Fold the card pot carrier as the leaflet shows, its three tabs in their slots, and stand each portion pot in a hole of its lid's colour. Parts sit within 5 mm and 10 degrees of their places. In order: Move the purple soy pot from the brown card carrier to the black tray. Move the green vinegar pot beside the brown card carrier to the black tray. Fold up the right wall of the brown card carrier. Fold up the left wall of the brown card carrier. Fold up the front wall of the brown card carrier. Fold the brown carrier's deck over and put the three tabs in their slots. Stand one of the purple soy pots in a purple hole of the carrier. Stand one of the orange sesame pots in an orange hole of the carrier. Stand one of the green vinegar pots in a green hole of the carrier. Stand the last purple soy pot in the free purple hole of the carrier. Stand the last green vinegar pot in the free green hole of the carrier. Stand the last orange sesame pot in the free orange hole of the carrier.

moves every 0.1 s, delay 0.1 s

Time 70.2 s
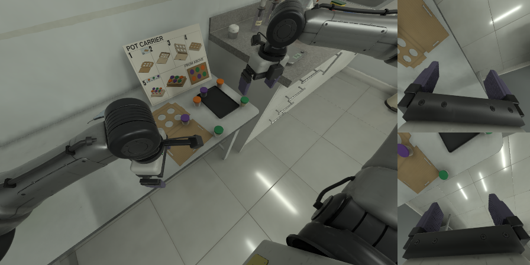C558 R552584346498600501594502535094e627540311 L479596281502600502498502400094e410570240

hold
R500498500 L500498500
R500494500e500494500 L500494500e500494500
R500489500e500488500 L500489500e500488500
R500483500e500482500 L500483500e500483500
R500479500e500479500 L500479500e500479500
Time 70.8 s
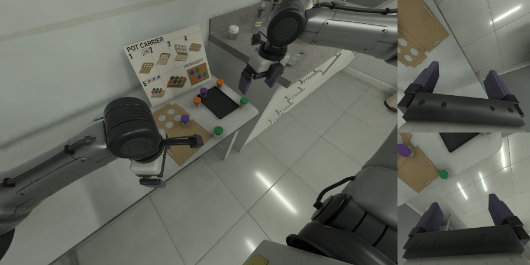C558 R552584346498600501594502535094e627539311 L479595281502600502498502400094e410569240

R500473500e500476500 L500473500e500475500
R500471500e499474499 L500471500e501473500
R500475500e499477500 L500475501e500476500
R500479500e500478500 L500479500e500479500
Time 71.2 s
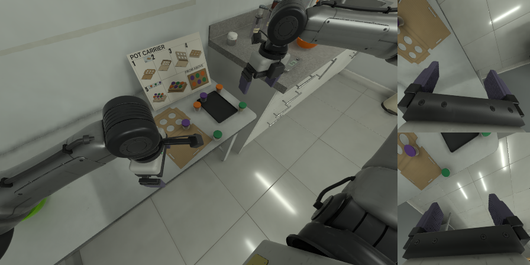C558 R552582345498600501594502535094e627538310 L479593281502600502498502400094e410568240

R500479500e500478500 L500479500e500479500
R500479500e500478500 L500479500e500479500
R500479500e500479500 L500479500e500478500
R500480500e500479500 L500480500e500479500
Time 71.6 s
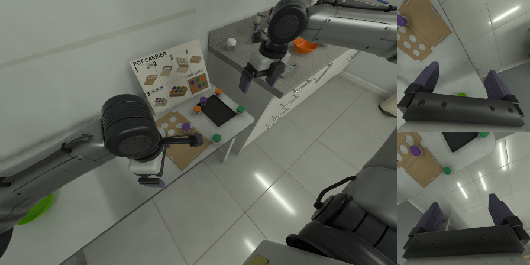C558 R552582346498600501594502535094e627538310 L479594281502600502498502400094e410568240

R500479500e500479500 L500479500e500479500
R500478500e500479500 L500478500e500479500
R500479500e500479500 L500479500e500479500
R500479500e500479500 L500479500e500479500
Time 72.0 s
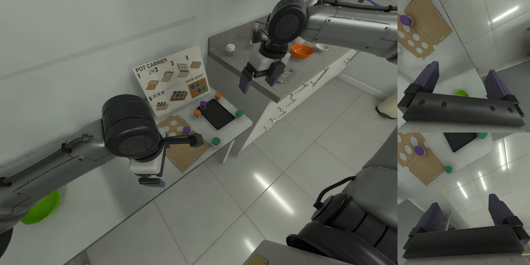C558 R552582345498600501594502535094e627538310 L479594281502600502498502400094e410568240

R500480500e500479500 L500480500e500480500
R500479500e500479500 L500479500e500479500
R500479500e500479500 L500479500e500479500
R500479500e500479500 L500479500e500479500
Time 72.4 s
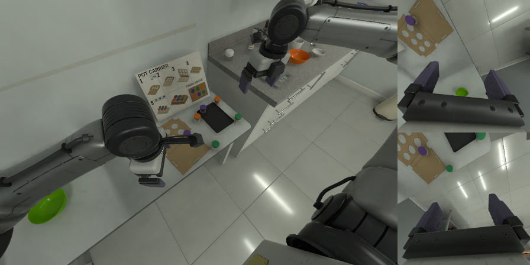C558 R552582345498600501594502535094e627538310 L479594281502600502498502400094e410568240

R500479500e500480500 L500479500e500479500
R500481500e500481501 L500482500e500481500
R500486500e501482501 L500486500e499483499
R500492500e500488501 L500492500
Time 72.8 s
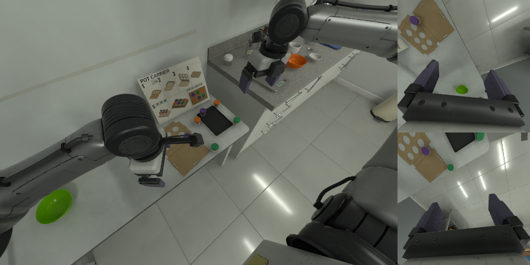C558 R552583346498600501594502535094e627538311 L479594281502600502498502400094e410569240

hold
R500500500
hold
hold
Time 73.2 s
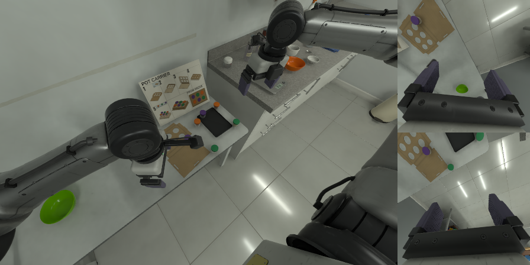C558 R552584346498600501594502535094e627540311 L479596281502600502498502400094e410570240

hold
B503500504
B511500516
B524500534
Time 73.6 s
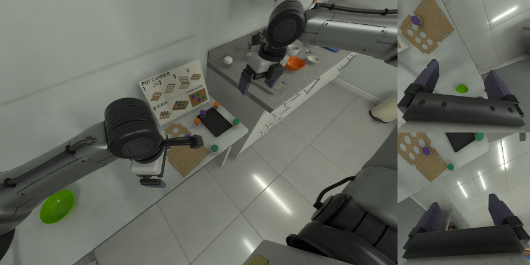C558 R552584346498600501594502535094e626540312 L479596281502600502498502400094e409570240

B537499551
B546498562
B549496567
B546494564
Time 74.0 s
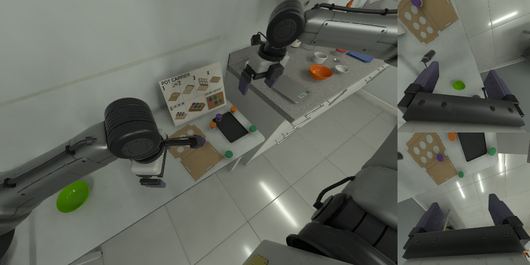C558 R552584346498600501594501535094e623540315 L479595281502600502498502400094e408570239

B538493553
B526494536
B511497517
hold
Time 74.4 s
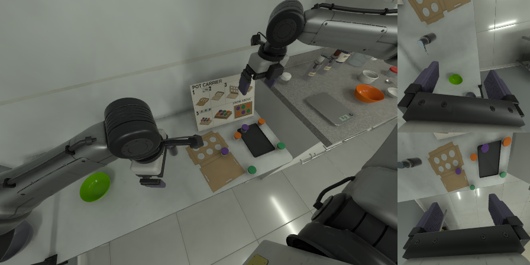C558 R552584346498600501594501535094e627540311 L479595282502600502498502400094e410570239

hold
hold
hold
hold
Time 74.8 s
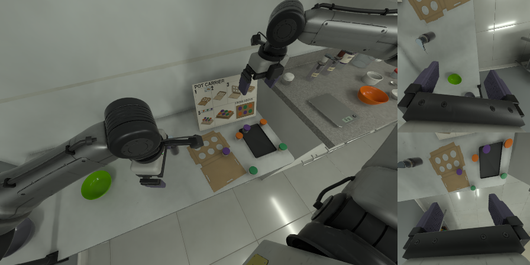C558 R552584346498600501594502535094e627540311 L479595281502600502498502400094e410570240

hold
hold
Re499492497
Re497484494
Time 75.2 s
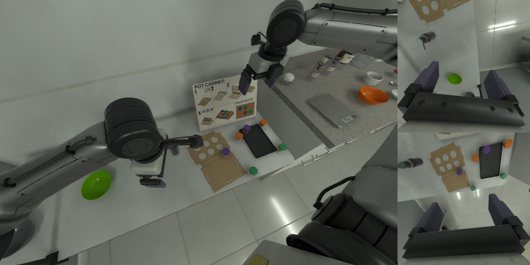C558 R552584346498600501594502535094e627539310 L479595281502600502498502400094e410570240

Re495478492
Re494476491
R500501500500500500468e494478491
R499513499502498502500e502498497
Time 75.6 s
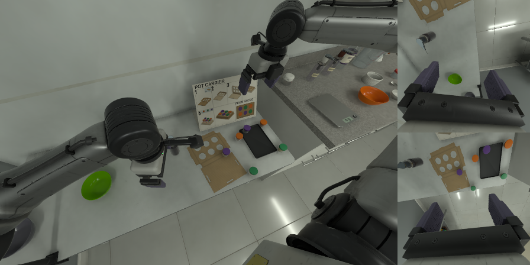C558 R552584346498600501594502535094e625530307 L479595281502600502498502400094e410570240

R498527497505496504500e510518502
R497543495508494506500
R496552494510492507500
R496556493511491507500
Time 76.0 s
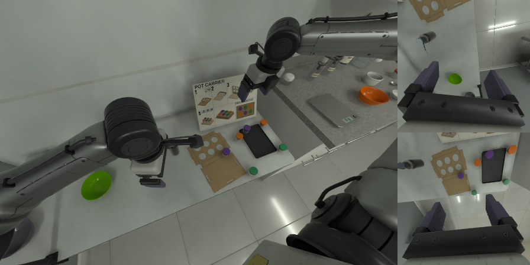C558 R551597344492599509591504541075e630540308 L479595281502600502498502400094e410570240

R495556493511491508500
R495557494511491508500
R495557494511490508500
R495557493511490508500
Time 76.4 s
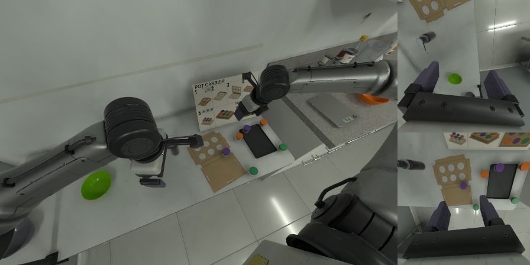C558 R550620342479595522584506554062e636559309 L479595281502600502498502400094e410570240

R495556493511491508500
R495556493511491508500
R495556493512491508500
R495556492512491508500
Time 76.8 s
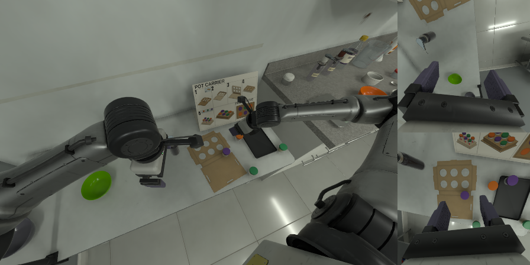C558 R547643339465588532575506566062e639578307 L479595281502600502498502400094e410570240

R496556492511491508500
R496556493511491508500
R496555494511492507500e503559470
R497547495509493506500e500551471
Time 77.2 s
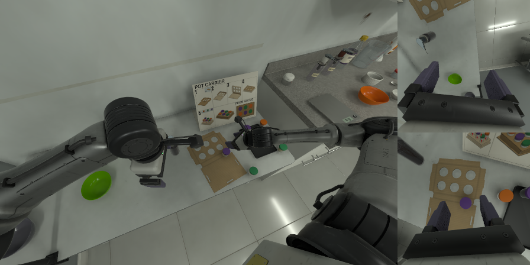C558 R545666336451577540566503575062e641601298 L479595281502600502498502400094e410570240

R498537495507494505500
R500521499
R501508500
hold
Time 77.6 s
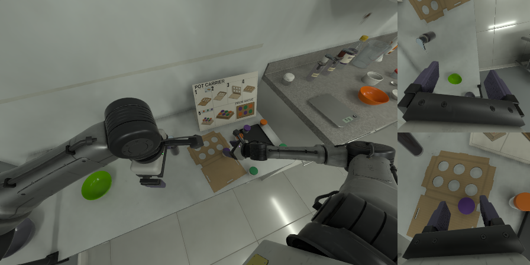C558 R544679334443571542560500580062e641611292 L479596281502600502498502400094e410570240

hold
hold
R496508505
R492515508
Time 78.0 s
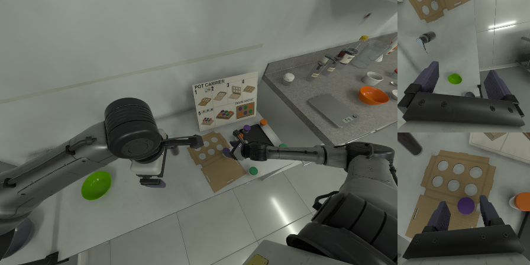C558 R544679334444571542560500580062e640612292 L479595281502600502498502400094e410570240

R491521507
R494521504500500500475
R497515502
R499507501
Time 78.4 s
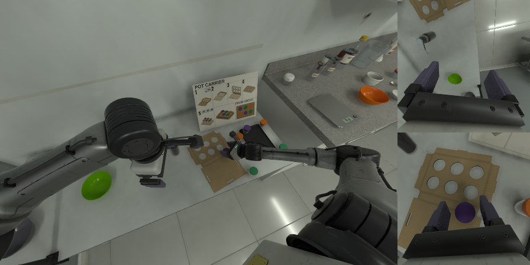C558 R541687337444571542560500580062e636619291 L479595281502600502498502400094e410570240

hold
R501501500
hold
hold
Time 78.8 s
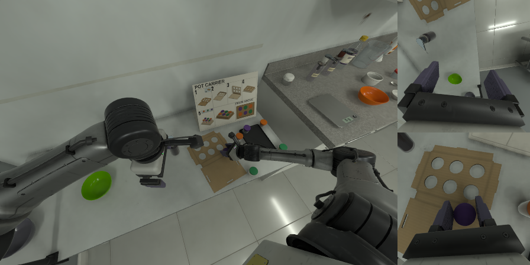C558 R541688337444571542560500580043e636619291 L479595281502600502498502400094e410570240

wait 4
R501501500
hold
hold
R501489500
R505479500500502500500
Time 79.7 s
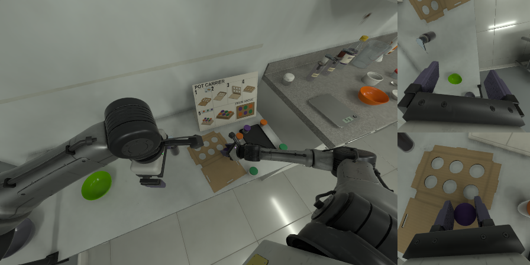C558 R542687337444571542560500580043e636618291 L479595281502600502498502400094e410570240

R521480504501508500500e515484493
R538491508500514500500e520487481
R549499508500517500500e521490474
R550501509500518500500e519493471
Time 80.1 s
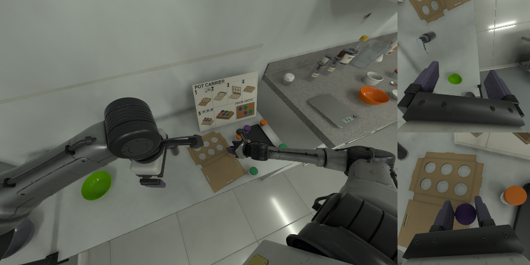C558 R554682339451571551572500569042e643612286 L479595281502600502498502400094e410570240

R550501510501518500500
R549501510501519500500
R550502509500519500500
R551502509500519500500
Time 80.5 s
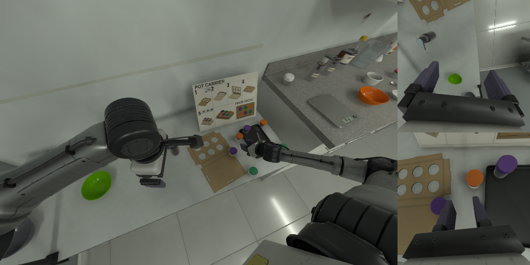C558 R575682343466571562588501548037e650610274 L479596281502600502498502400094e410570240

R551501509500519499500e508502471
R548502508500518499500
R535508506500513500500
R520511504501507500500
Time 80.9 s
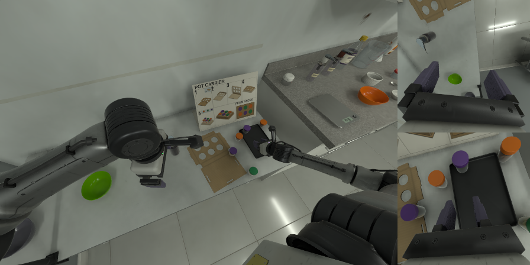C558 R593684346481571568596500526037e652611265 L479596281502600502498502400094e410570240

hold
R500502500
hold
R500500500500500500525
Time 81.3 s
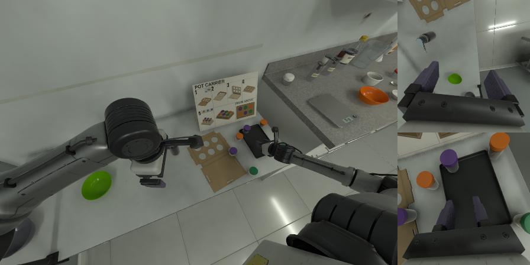C558 R595685347483571569597500524037e652613263 L479596281502600502498502400094e410570240

R492498498500501500500
R481496495500502500500
R467494492500503500500
R458494489500504500500
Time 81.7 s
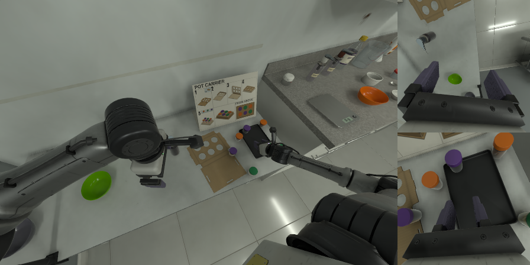C558 R588684345485571569598500522045e650617263 L479596281502600502498502400094e410570240

R453492488500504500500e480531501
R452492488500504500500e476534501
R452492488500504500500e473536503
R452492488500504500500e470536504
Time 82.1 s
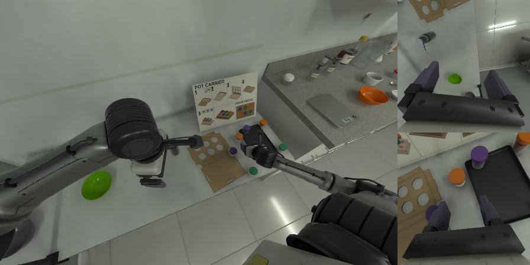C558 R569681340489570570599500516062e641630264 L479596281502600502498502400094e410570240

R459493489500504500500e471531503
R468494492499503500500e476523502
R482497495e485514501
R493498498e494506500
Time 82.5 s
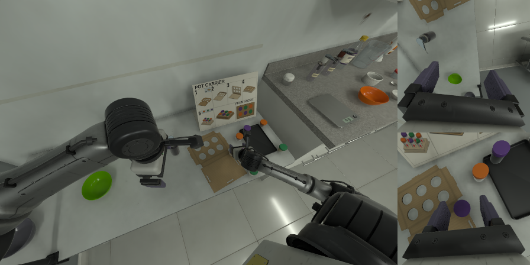C558 R555679336492571570599500512062e631640265 L479596281502600502498502400094e410570240

Re499501500
hold
hold
hold
R498509504
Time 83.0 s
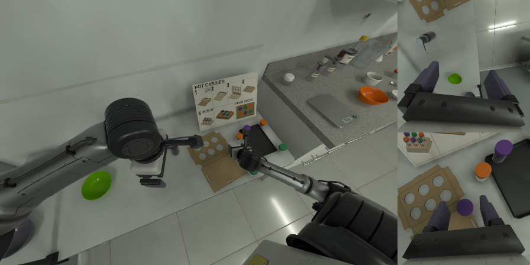C558 R555678336492571570599500512062e630640265 L479596281502600502498502400094e410570240

R497518507
R497523508
R498522506500500501475
R500515504
